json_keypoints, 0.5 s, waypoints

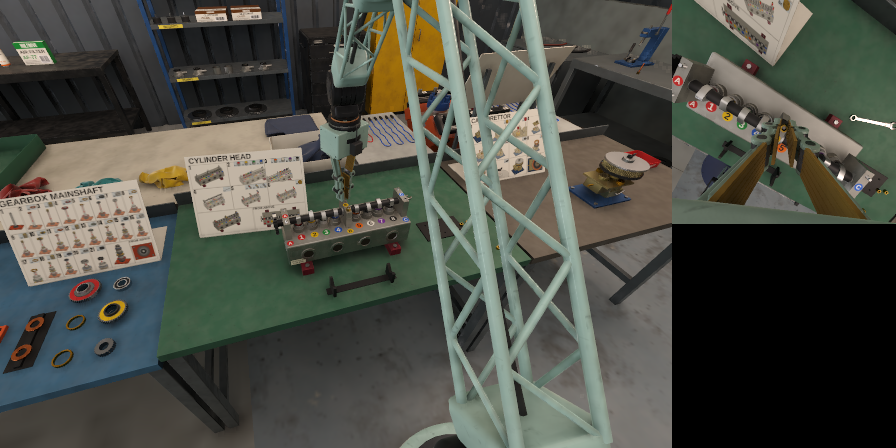R 819 -55 1017, 0 0 -100, 42 -91 0, 12. Base. Head -16 43. Camera 59 187 1621, 70 -20 -68, -27 -96 0
{"arm": {"points": [818.9, -54.9, 1136.6, 812.4, -40.8, 1016.5, 825.6, -69.6, 1016.6]}, "base": [0.0, 0.0, 0.000], "head": [-0.279, 0.753]}

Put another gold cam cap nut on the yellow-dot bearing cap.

{"arm": {"points": [818.9, -54.9, 1135.7, 809.2, -34.1, 1015.6, 828.8, -76.3, 1015.7]}, "base": [0.0, 0.1, 0.000]}
